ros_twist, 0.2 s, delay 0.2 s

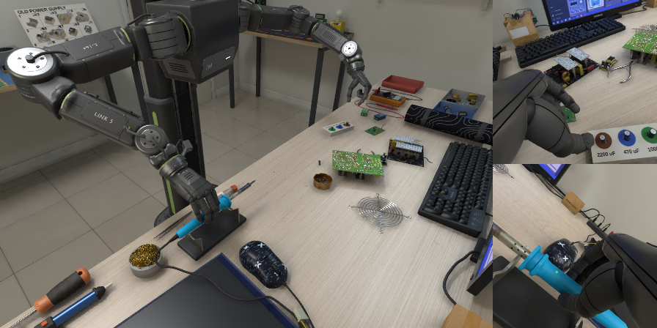R 379 -459 78, 27 -1 -96, 95 -16 26, 16, tips 12 23 104, 17 51 105, 3 51 105, -10 51 103, -23 47 92. L 546 277 106, -14 -48 -87, -96 27 0, 18, tips 13 -18 104, 13 -60 106, 5 -37 62, -8 -34 56, -18 -33 50. Base. Camera 689 -849 553, -39 72 -57, 88 48 -1

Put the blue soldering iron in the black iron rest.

right_twist: {linear: {x: 0.001, y: 0.002, z: -0.022}, angular: {x: 0.00, y: 0.00, z: -0.02}}
right_gripper: {position: 0.001}
right_thumb: {thumb_x: 0.000, thumb_y: 0.000, thumb_z: 0.000}
right_index: {index_x: 0.000, index_y: 0.000, index_z: 0.000}
right_middle: {middle_x: 0.000, middle_y: 0.000, middle_z: 0.000}
right_ring: {ring_x: 0.000, ring_y: 0.000, ring_z: 0.000}
right_little: {little_x: 0.000, little_y: 0.000, little_z: 0.000}
left_twist: {linear: {x: 0.000, y: 0.000, z: 0.000}, angular: {x: 0.00, y: 0.00, z: 0.00}}
left_gripper: {position: 0.018}
left_thumb: {thumb_x: 0.000, thumb_y: 0.000, thumb_z: 0.000}
left_index: {index_x: 0.000, index_y: 0.000, index_z: 0.000}
left_middle: {middle_x: 0.000, middle_y: 0.000, middle_z: 0.000}
left_ring: {ring_x: 0.000, ring_y: 0.000, ring_z: 0.000}
left_little: {little_x: 0.000, little_y: 0.000, little_z: 0.000}
cmd_vel: {linear: {x: 0.000, y: 0.000}, angular: {z: 0.00}}
